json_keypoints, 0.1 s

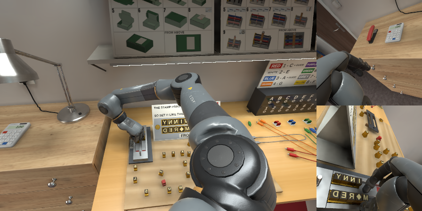R 482 -363 930, 0 -1 -100, -95 -32 0, 6, tips 16 31 123, 25 62 125, 6 45 63, -13 42 57. L 569 208 1182, 0 0 -100, -100 0 0, 96, tips 17 13 122, 29 -106 123, 6 -107 125, -18 -107 121. Base. Head -51 38. Camera 105 -67 1496, 50 -62 -61, -78 -63 0
{"right": {"points": [481.9, -362.1, 1049.7, 494.8, -358.6, 929.7, 470.1, -366.9, 929.7], "thumb": [15.9, 30.9, 123.5], "index": [24.9, 62.2, 124.8], "middle": [5.6, 44.8, 63.2], "ring": [-13.5, 41.9, 56.7]}, "left": {"points": [569.5, 208.3, 1302.3, 511.4, 208.4, 1182.3, 627.4, 208.3, 1182.2], "thumb": [16.9, 12.6, 122.0], "index": [29.1, -106.0, 123.5], "middle": [5.6, -106.9, 124.6], "ring": [-18.0, -107.0, 121.0]}, "base": [0.0, 0.0, 0.000], "head": [-0.888, 0.656]}

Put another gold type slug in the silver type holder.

{"right": {"points": [477.5, -366.0, 1070.5, 490.4, -362.2, 950.5, 465.5, -371.1, 950.5], "thumb": [16.0, 31.5, 123.5], "index": [24.7, 62.2, 124.8], "middle": [5.6, 43.7, 67.2], "ring": [-13.5, 40.9, 60.7]}, "left": {"points": [569.3, 208.3, 1302.4, 511.2, 208.4, 1182.4, 627.2, 208.3, 1182.4]}, "head": [-0.886, 0.656]}
